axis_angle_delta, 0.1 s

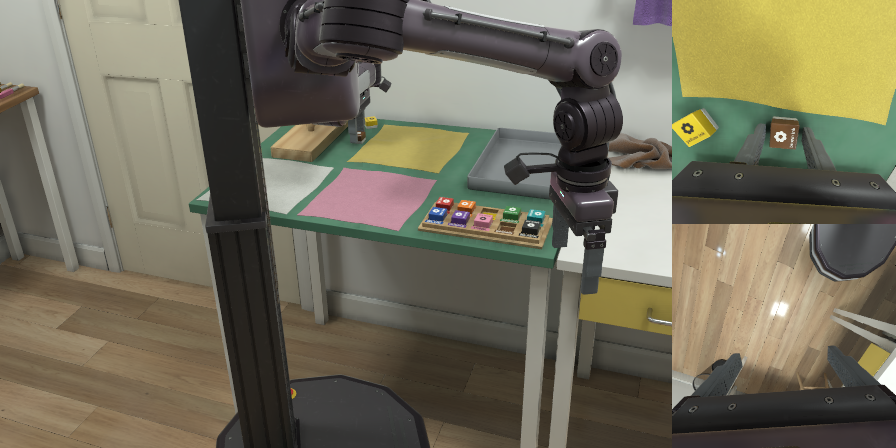R 386 -478 265, 0 0 -100, 0 100 0, 110. L 176 618 21, 0 0 -100, -44 -90 0, 45. Base. Camera 32 -1375 862, 3 87 -49, 99 -7 -7

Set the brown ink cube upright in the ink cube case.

right position: 0.0 0.0 0.0; rotation: -0.35 -0.93 -0.05 0.1
left gripper: 4.1
base: 0.0 0.0 0.0
